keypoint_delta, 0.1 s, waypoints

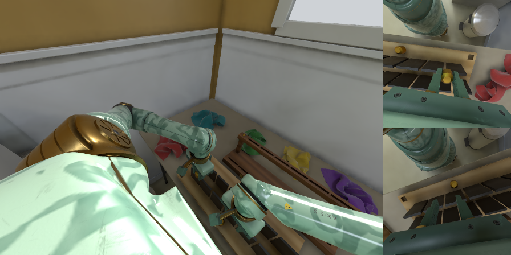R 137 519 112, 1 100 0, -54 1 84, 41. L 26 512 270, -1 100 0, -54 0 84, 26. Base. Camera 1406, 0 68 73, 100 0 0

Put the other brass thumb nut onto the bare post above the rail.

R484513508503501505496501500 L520487518512501478488501524 B500500500
